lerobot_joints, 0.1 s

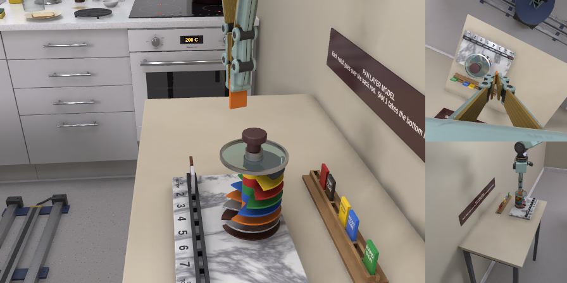R joints 8 34 89 0 57 -27, 845 -109 1136, 1 0 -100, -33 94 -1, 4. Torso joints 145. Base. Camera 779 -788 1377, 3 88 -47, 100 -4 0
{"j1.pos": 7.7, "j2.pos": 33.6, "j3.pos": 88.9, "j4.pos": 0.0, "j5.pos": 56.6, "j6.pos": -26.9, "grip.pos": 2, "t1.pos": 144.7, "forward.pos": 0.0, "left.pos": 0.0, "turn_left.pos": 0.0}

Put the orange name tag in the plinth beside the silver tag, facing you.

{"j1.pos": 8.6, "j2.pos": 32.5, "j3.pos": 92.3, "j4.pos": 0.0, "j5.pos": 55.4, "j6.pos": -44.9, "grip.pos": 0, "t1.pos": 144.6, "forward.pos": 0.1, "left.pos": -0.1, "turn_left.pos": 0.0}
